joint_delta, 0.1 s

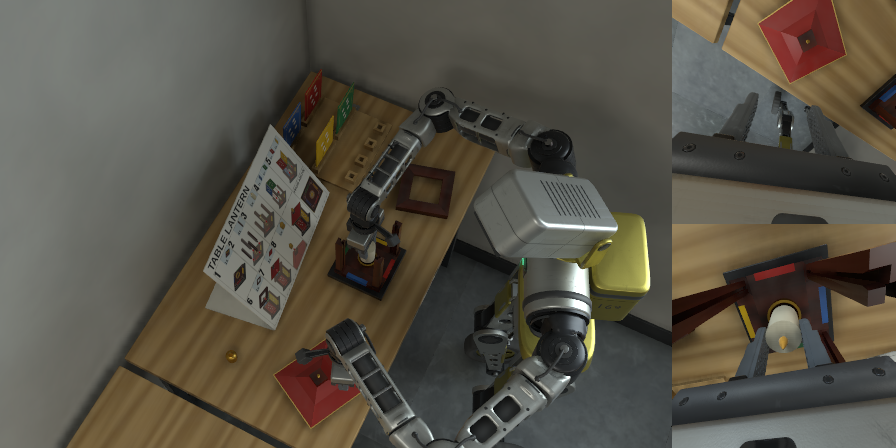R joints 70 37 -90 95 77 -80 -99, 427 -143 97, -7 3 -100, 36 93 0, 36. L joints 86 50 -86 102 -92 92 -128, 450 220 238, 0 0 -100, 0 -100 0, 60. Torso joints 487. Base. Camera 404 699 1856, 5 -45 -89, -100 -10 -1

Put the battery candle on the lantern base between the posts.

R495498498495496505498490
